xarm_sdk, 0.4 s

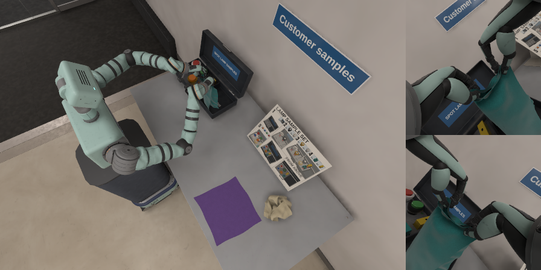R 639 -38 288, 37 24 -90, 88 21 42, 0, tips 13 29 105, 18 42 105, 5 42 106. L 639 36 287, 37 -24 -90, -88 22 -43, 0, tips 13 -37 102, 17 -47 105, 4 -46 104. Base. Camera 180 -656 1207, 23 37 -90, 82 -57 -2
right.set_servo_cartesian([638.6, -37.9, 288.1, 154.8, -7.5, 107.1])
right.set_gripper_position(5)
right.move_thumb(13.4, 29.1, 105.3)
right.move_index(18.5, 41.9, 105.5)
right.move_middle(4.7, 42.4, 105.9)
left.set_servo_cartesian([639.2, 36.4, 287.2, -154.6, -7.6, -107.5])
left.set_gripper_position(0)
left.move_thumb(12.6, -37.1, 102.4)
left.move_index(17.5, -47.3, 104.9)
left.move_middle(3.9, -46.2, 104.4)
base.move(0.0, 0.0, 0.0)

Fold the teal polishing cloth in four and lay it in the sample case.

right.set_servo_cartesian([636.5, -38.0, 286.3, 154.8, -7.5, 107.2])
right.set_gripper_position(2)
right.move_thumb(15.1, 49.0, 97.2)
right.move_index(16.2, 29.9, 99.6)
right.move_middle(3.9, 35.7, 102.6)
left.set_servo_cartesian([637.0, 36.3, 285.5, -154.6, -7.6, -107.5])
left.move_thumb(14.6, -47.3, 98.3)
left.move_index(16.8, -37.5, 100.8)
left.move_middle(4.0, -43.6, 103.2)
base.move(0.1, 0.0, 0.0)
